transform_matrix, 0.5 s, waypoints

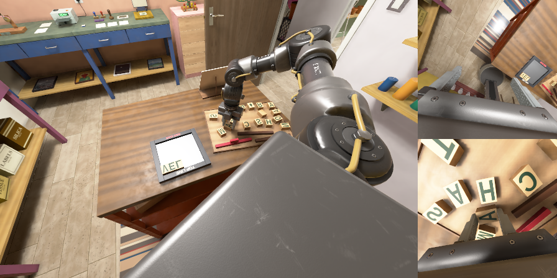R 426 -502 896, 0 0 -100, -94 -35 0, 43. L 583 237 1314, 1 0 -100, 0 -100 0, 110. Base. Head -43 53. Camera 88 -51 1492, 45 -41 -79, -68 -73 -1
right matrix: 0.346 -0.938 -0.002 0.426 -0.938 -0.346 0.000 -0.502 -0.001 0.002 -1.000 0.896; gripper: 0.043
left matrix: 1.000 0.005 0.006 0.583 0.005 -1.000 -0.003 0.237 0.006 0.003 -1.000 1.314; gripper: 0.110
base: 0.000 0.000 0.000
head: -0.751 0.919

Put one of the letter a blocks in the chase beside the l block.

right matrix: 0.350 -0.937 0.001 0.426 -0.937 -0.350 0.000 -0.502 0.000 -0.001 -1.000 0.925; gripper: 0.035
left matrix: 1.000 0.005 0.006 0.583 0.005 -1.000 -0.004 0.238 0.006 0.004 -1.000 1.314
